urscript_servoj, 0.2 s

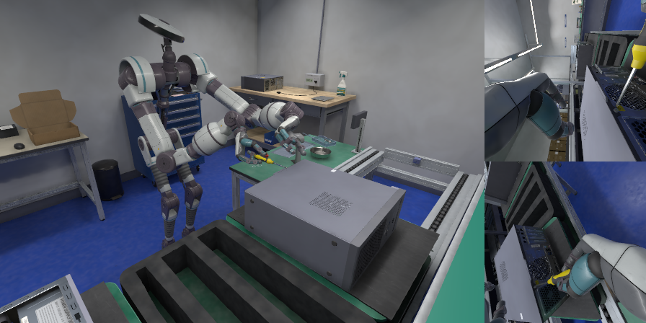R joints 47 -1 -29 105 -25 -92 171, 809 -33 1011, 97 15 -19, -6 -61 -79, 7, tips 23 38 153, 25 75 155, 9 56 79. L joints 79 13 -37 64 -96 40 81, 1012 -58 1110, 83 -30 -48, 15 93 -32, 24, tips 21 -27 153, 22 -89 155, 9 -54 93. Torso joints 495. Base. Camera 1519 -888 1496, -63 66 -41, 72 69 -1
servoj([0.8226, -0.0155, -0.5044, 1.8404, -0.4316, -1.6046, 2.9887]) # right
rq_move(239) # right
set_thumb([0.023, 0.038, 0.153]) # right
set_index([0.025, 0.075, 0.155]) # right
set_middle([0.009, 0.056, 0.079]) # right
servoj([1.3795, 0.2221, -0.6458, 1.1237, -1.6725, 0.6977, 1.4189]) # left
rq_move(204) # left
set_thumb([0.021, -0.027, 0.153]) # left
set_index([0.022, -0.089, 0.155]) # left
set_middle([0.009, -0.054, 0.093]) # left
set_torso([0.495])
set_base([0.000, 0.000, 0.0000])

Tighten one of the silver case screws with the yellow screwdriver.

servoj([0.9066, 0.0641, -0.7197, 1.7486, -0.6690, -1.7189, 2.8344]) # right
rq_move(255) # right
set_thumb([0.027, 0.060, 0.146]) # right
set_index([0.028, 0.054, 0.147]) # right
servoj([1.3800, 0.2224, -0.6460, 1.1242, -1.6729, 0.6979, 1.4197]) # left
set_thumb([0.021, -0.028, 0.153]) # left
set_base([0.000, 0.000, 0.0002])
